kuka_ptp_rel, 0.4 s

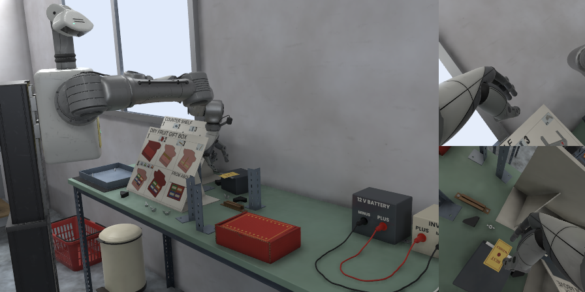R joints 94 -1 -94 61 105 -73 -116, 621 191 127, 50 11 -86, -84 -19 -51, 27, tips 14 20 134, 17 79 136, 6 46 80, -11 43 72. L joints -32 91 17 136 -1 -37 92, 538 430 393, 64 0 -77, -77 0 -64, 24, tips 15 -31 135, 25 -71 135, 7 -71 135, -11 -43 71. Torso joints 782. Base. Camera 19 -1554 613, 32 92 -22, 94 -33 -5

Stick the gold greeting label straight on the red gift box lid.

R: PTP_REL {A1 -0.54, A2 0.16, A3 -0.36, A4 0.96, A5 -0.59, A6 0.62, A7 0.74}
R: GRIP(14.3)
R: SET_thumb({thumb_x 0.3, thumb_y 4.7, thumb_z -0.6})
R: SET_index({index_x 0.2, index_y -5.2, index_z -1.1})
R: SET_middle({middle_x 0.1, middle_y 0.6, middle_z -1.7})
R: SET_ring({ring_x 0.0, ring_y 0.0, ring_z -2.2})
